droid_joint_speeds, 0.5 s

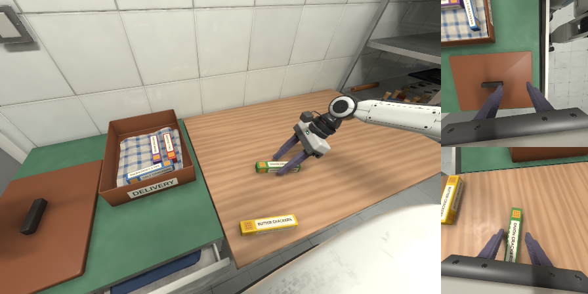R joints 89 89 -104 101 113 -60 -64, 408 -399 34, 19 43 -88, 92 -40 0, 60. L joints 115 63 -105 103 102 -95 -51, 440 338 182, 0 0 -100, -100 0 0, 66. Torso joints 344. Base. Head -25 44. Camera 144 -35 497, 65 -30 -69, -42 -91 0

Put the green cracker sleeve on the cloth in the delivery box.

[-0.03, -0.02, -0.02, -0.02, 0.01, 0.05, -0.02, 0.53, 0.00, 0.00, 0.00, 0.00, 0.00, 0.00, 0.00, 0.49, 0.000, 0.000, 0.000, 0.000, 0.00, 0.00]
